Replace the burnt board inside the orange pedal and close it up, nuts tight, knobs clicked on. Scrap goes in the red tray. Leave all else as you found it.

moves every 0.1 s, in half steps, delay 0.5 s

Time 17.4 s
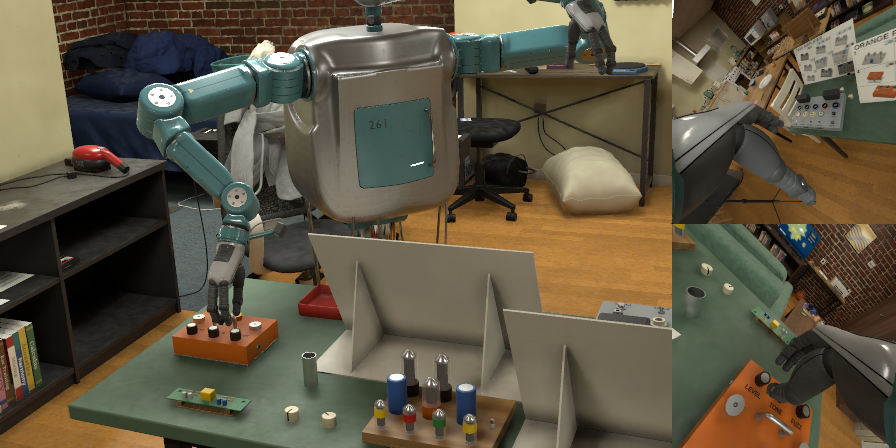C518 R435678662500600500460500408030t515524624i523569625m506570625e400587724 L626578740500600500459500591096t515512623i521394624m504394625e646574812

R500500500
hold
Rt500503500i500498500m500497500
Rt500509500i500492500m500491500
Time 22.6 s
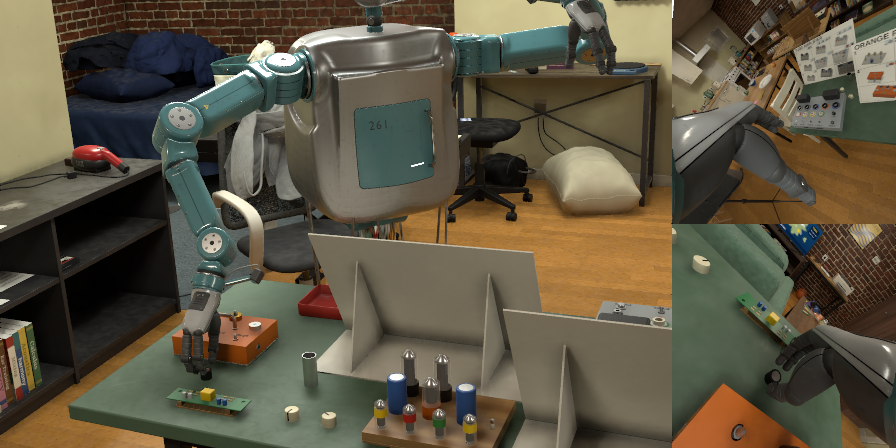C518 R423692645500600500460500408030t515525624i523569625m506570625e408594716 L626578740500600500459500591096t515512623i521394624m504394625e646574811

R493490587
R496502575
R497502551
R500502525
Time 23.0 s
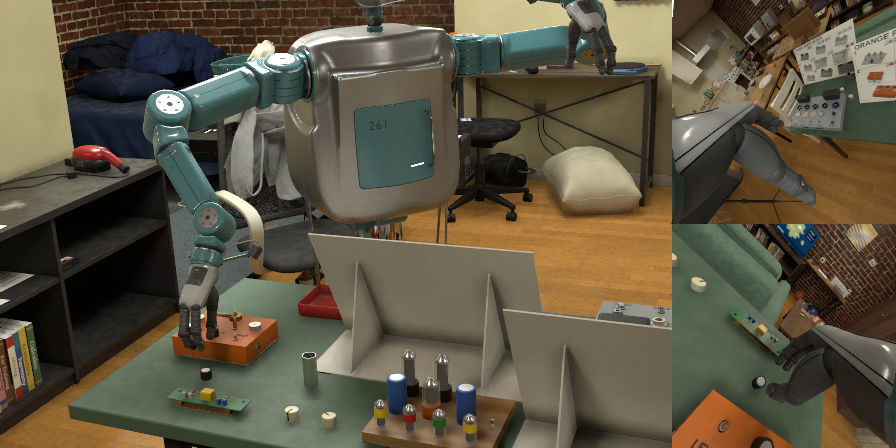C518 R423678649500600499460500408031t515524624i524569625m506570625e400587724 L626578740500600500459500591096t515512623i521394624m504394625e646574811

hold
hold
R500500500
hold
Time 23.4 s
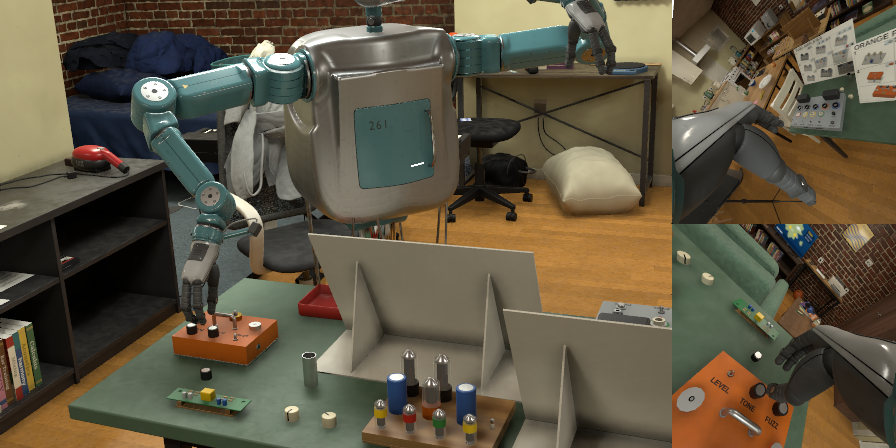C518 R422675665500600499460499408031t515524624i524569625m506570625e394584734 L626578740500600500459500591096t515512623i521394624m504394625e646574811

hold
hold
R508516498
R515532494
R514538496
